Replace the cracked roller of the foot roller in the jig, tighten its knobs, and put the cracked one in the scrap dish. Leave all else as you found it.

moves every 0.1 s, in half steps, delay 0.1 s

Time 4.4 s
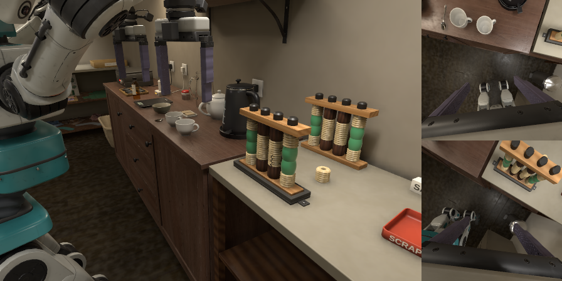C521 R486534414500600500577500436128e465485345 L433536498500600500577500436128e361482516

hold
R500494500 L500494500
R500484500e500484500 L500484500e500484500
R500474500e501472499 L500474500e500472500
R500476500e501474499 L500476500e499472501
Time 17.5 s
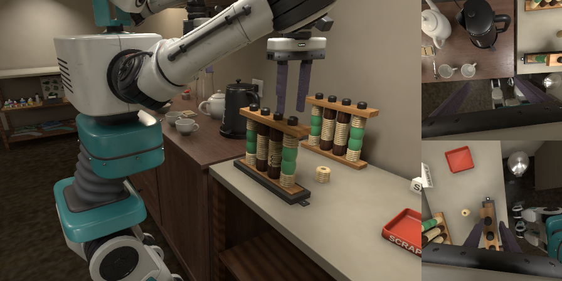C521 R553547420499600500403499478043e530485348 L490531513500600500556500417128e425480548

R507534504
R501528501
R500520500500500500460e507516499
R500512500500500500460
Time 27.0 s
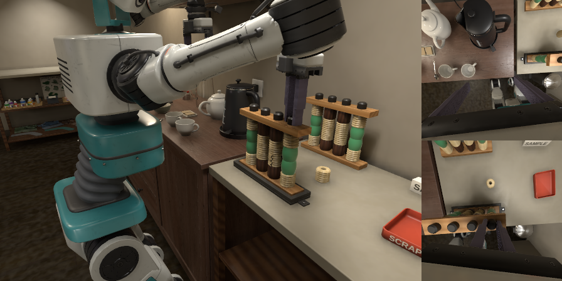C521 R555554421500600500540500408026e535494349 L490531513500600500556500417128e425480548

R500502500500384500500
R500502500500384503500e503506500
R500502500500384503500
R499502499500384500500
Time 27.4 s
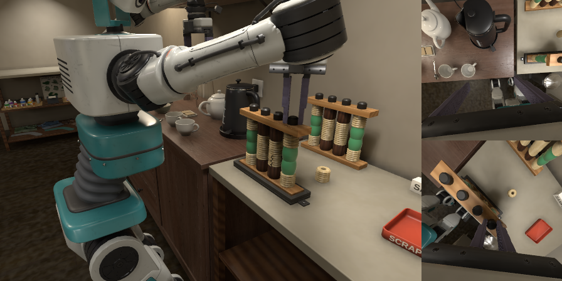C521 R555554421500600500596500473026e536496349 L490531513500600500556500417128e425480548

R499502499501386501500e501508499
R499502499501386501500
R499500499500384500500
R500502500499384501500e504506501
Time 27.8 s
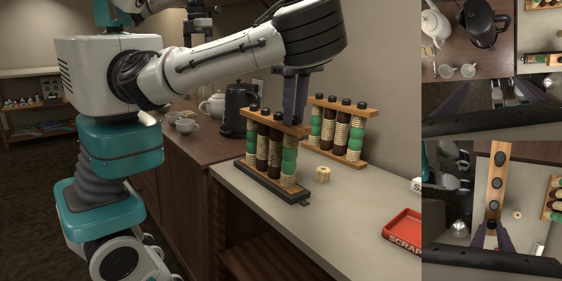C521 R555554421500600500583500556026e536498349 L490531513500600500556500417128e425480548

R500502500499384501500
R499500499500384500500
R499500499500386500500e501504501
R500500500499386501500
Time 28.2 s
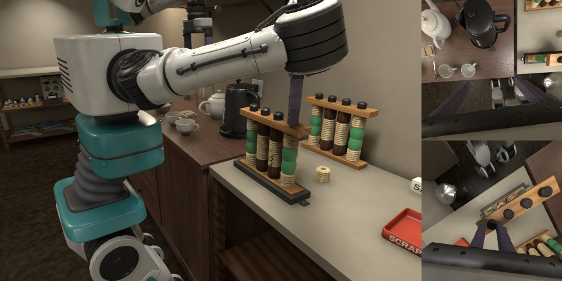C521 R555554421500600500509500600026e537500349 L490531513500600500556500417128e425479548

R500500500500384500500
R499500499500384500500e501504501
R500500500500392500511
R500500500500434500500
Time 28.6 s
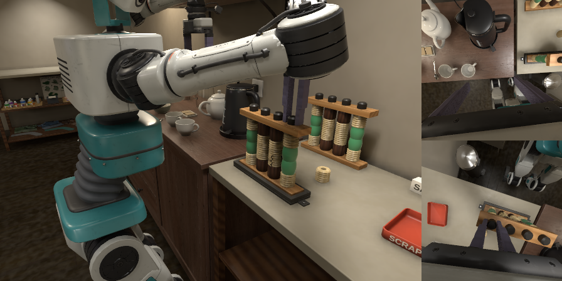C521 R555554421500600500429500570026e537501349 L490531513500600500556500417128e425480548

R500502500500478500500
R499502499500496500500
R500500500
hold
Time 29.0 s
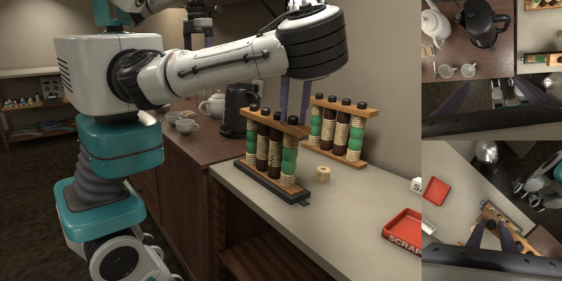C521 R555554421500600500411500546037e538502349 L490531513500600500556500417128e425480548

R500500500500508500500
R500500500500550500500
R500500500500592500500e497490500
R500500500500612500500
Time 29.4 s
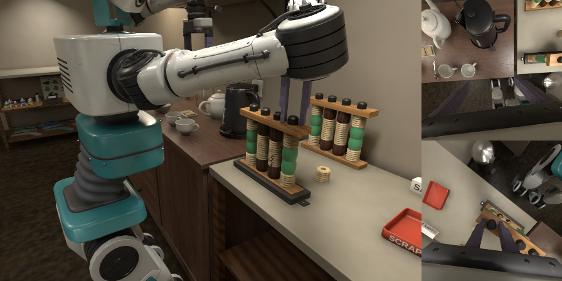C521 R555554421500600500420500560037e538502349 L490531513500600500556500417128e425480548

R500498500500616500500
R500500500500616500500e497492500
R500500500500614500500
R499500501500614500500
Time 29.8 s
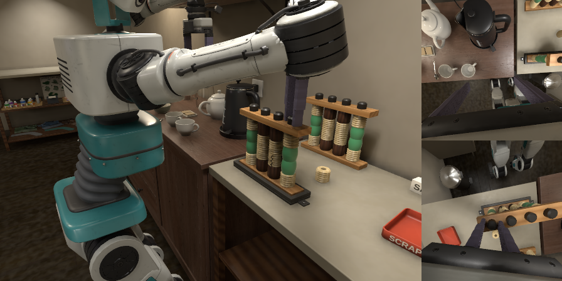C521 R555554421500600500494500600037e537500349 L490531513500600500556500417128e425480548

R500500500500616500500e497492500
R500500500499616501500
R500500500500616500500e497488503
R500500500500616500500
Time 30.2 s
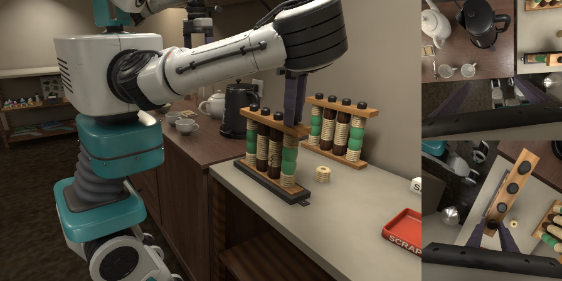C521 R555554421500600500573500569037e536498349 L490531513500600500556500417128e425480548

R500500500500614500500
R500500500500614500500e497490503
R500500500500616500500
R500500500500616500500
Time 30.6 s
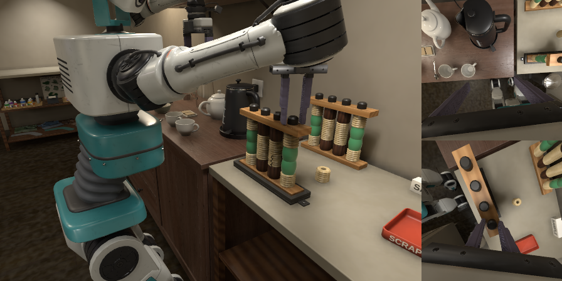C521 R555554421500600500599500488037e536496349 L490531513500600500556500417128e425480548

R500500500500616500500e496488501
R500500500500614500500
R500500500500614500500
R500500500501616501500e496490499
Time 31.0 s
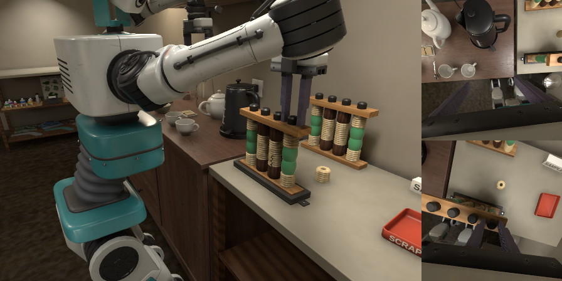C521 R555554421500600500554500416037e535494349 L490531513500600500556500417128e425480548

R500500500501616501500
R500500500500614500500
R500500500500614500500e496486504
R500500500500616500500
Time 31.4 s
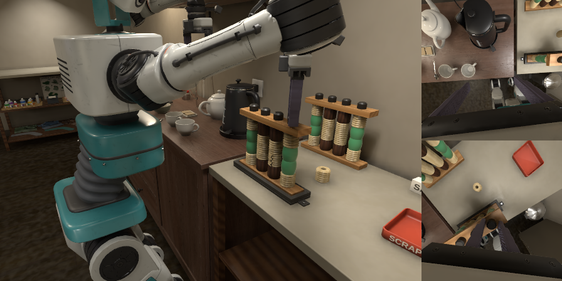C521 R555554421500600500469500405037e534493349 L490531513500600500556500417128e425480548

R500500500500608500463
R500500500500566500500
R500500500500524500500
hold
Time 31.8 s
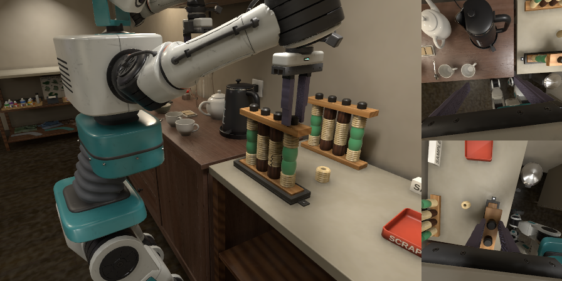C521 R555554421500600500414500449037e534490349 L490531513500600500556500417128e425480548

R500500500
hold
hold
hold
R499500499500450500500e499500499
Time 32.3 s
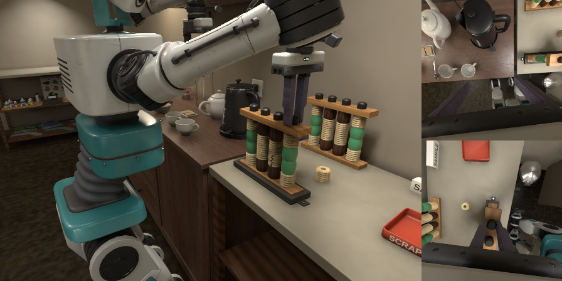C521 R555554421500600500413500451027e534490349 L490531513500600500556500417128e425480548

R499500499500402500500
R500500500500386500500
R500500500500384500500e504510499
R500500500500384500500
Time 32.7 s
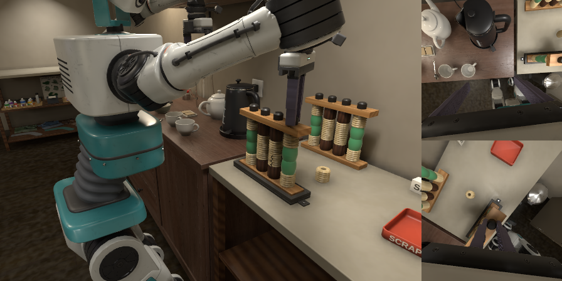C521 R555554421500600500455500411027e534492349 L490531513500600500556500417128e425480548

R499500499500384500500
R500500500500386500500e503508500
R500500500500386500500
R500500500500384500500
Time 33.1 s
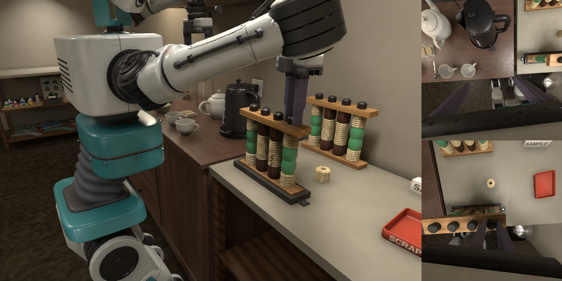C521 R555554421500600500540500408027e535494349 L490531513500600500556500417128e425480548

R500500500500384500500e503506500
R500500500500384500500
R499500499500384500500
R499500499500384500500e501508499
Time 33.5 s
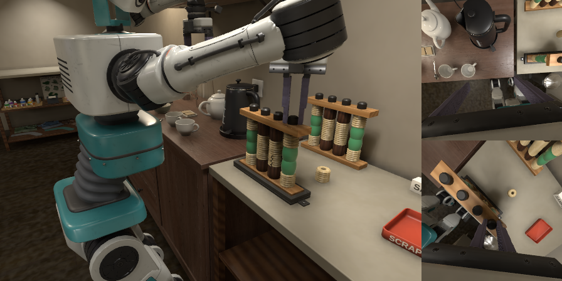C521 R555554421500600500596500473027e536496349 L490531513500600500556500417128e425479548

R500500500499384501500
R500500500499386501500
R497500500500386500500e501506499
R497500500500384500500
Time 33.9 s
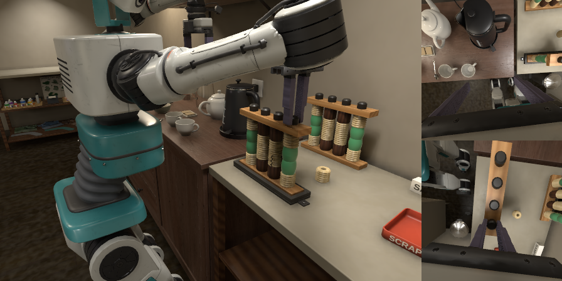C521 R555554421500600500583500556027e537498349 L490531513500600500556500417128e425480548

R500500500499384501500
R500500500499384501500e503504503
R499500499500384500500
R499500499500384500500
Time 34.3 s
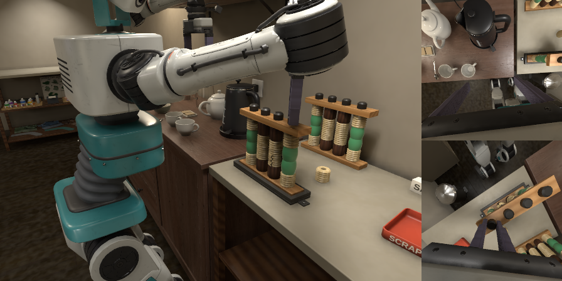C521 R555554421500600500509500600027e537500349 L490531513500600500556500417128e425480548

R499500499499386501500e501502501
R500500500499386501500
R499500499500392500510
R499500499500432500500
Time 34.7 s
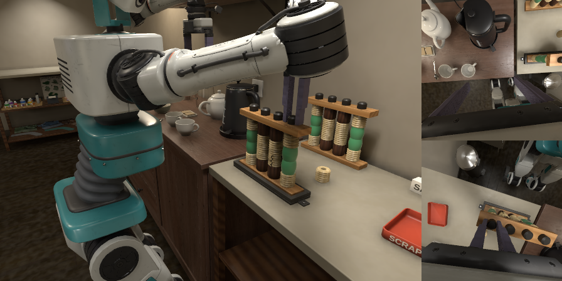C521 R555554421500600500429500571027e537501349 L490531513500600500556500417128e425480548

hold
hold
R501500501500508500500
R500500500500548500500e497490500
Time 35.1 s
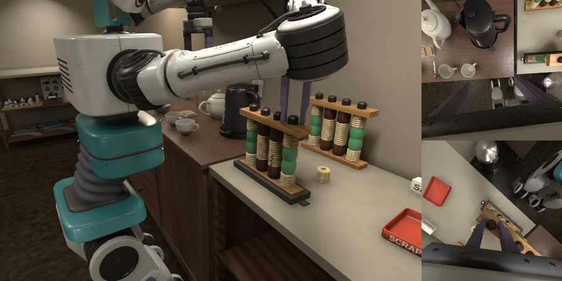C521 R555554421500600500411500546037e538502349 L490531513500600500556500417128e425480548

R500500500500592500500
R500498500500612500500
R500500500500616500500e499492501
R500500500500616500500
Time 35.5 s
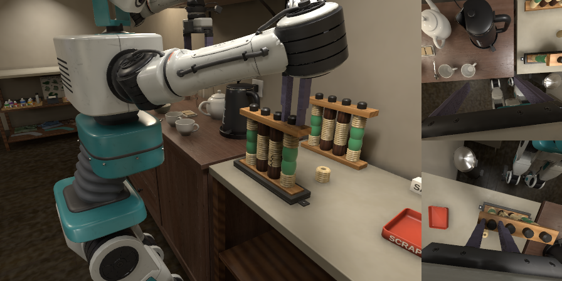C521 R555554421500600500451500587037e537501349 L490531513500600500556500417128e425480548

R499500501500616500500
R499500501500616500500e496490499
R500500500500614500500
R500498500500614500500
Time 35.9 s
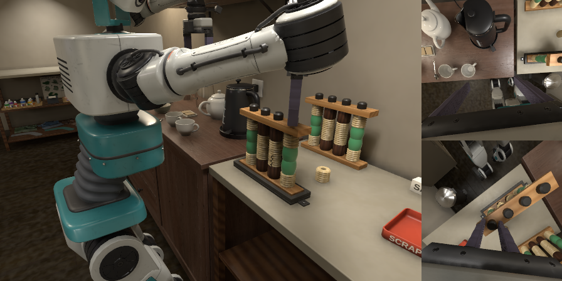C521 R555554421500600500537500593037e537499349 L490532513500600500556500417128e425480548

R500500500500616500500e497490500
R500500500500616500500
R500500500500616500500
R500500500500614500500e496488501
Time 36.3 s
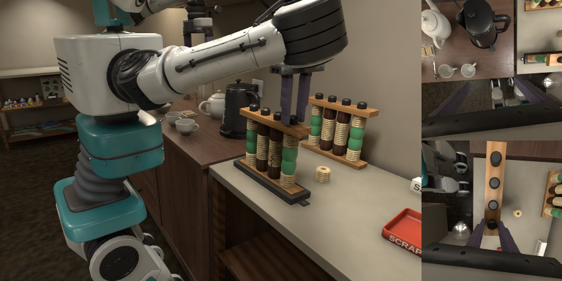C521 R555554421500600500595500531037e536497349 L490531513500600500556500417128e425479548

R500500500500614500500
R500500500500616500500
R500500500501616501500
R500500500501616501500e494488500
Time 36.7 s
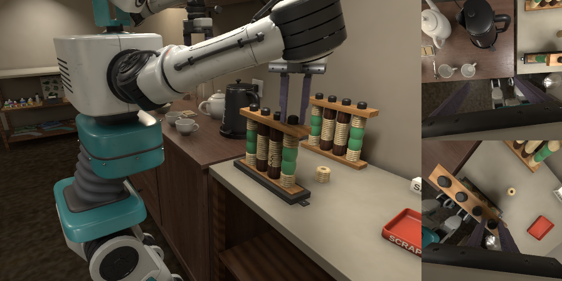C521 R555554421500600500585500447037e535495349 L490531513500600500556500417128e425480548

R500500500500616500500
R500500500500614500500
R500500500500614500500e497488503
R500500500500616500500
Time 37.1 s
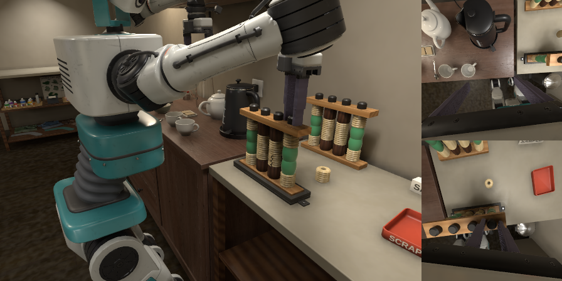C521 R555554421500600500513500401037e535494349 L490531513500600500556500417128e425480548

R500500500500608500463
R500502500500566500500
R500500500500522500500
hold
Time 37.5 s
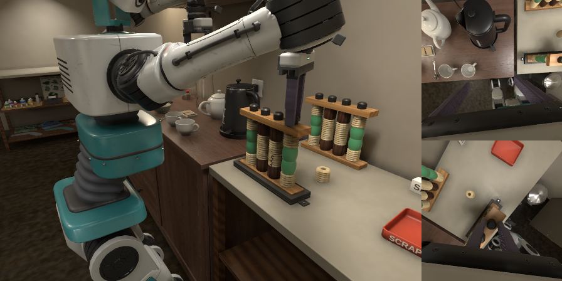C521 R555554421500600500444500417037e534492349 L490531513500600500556500417128e425480548

hold
hold
R501500499500492500500
R501500499500452500500e499500499
